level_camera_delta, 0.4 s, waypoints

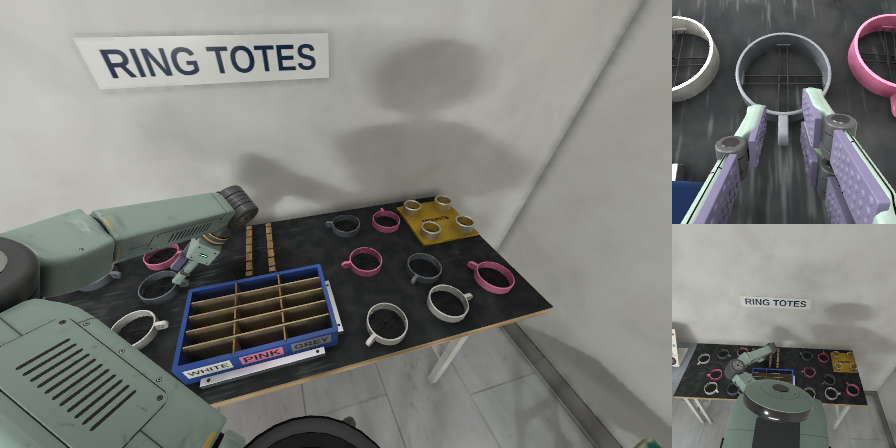R -383 495 404, -69 71 -15, -21 0 98, 26. Base. Head -13 40. Camera 549, 0 64 77, 100 0 0

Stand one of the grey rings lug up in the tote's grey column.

R500523500500500500500 B500500500
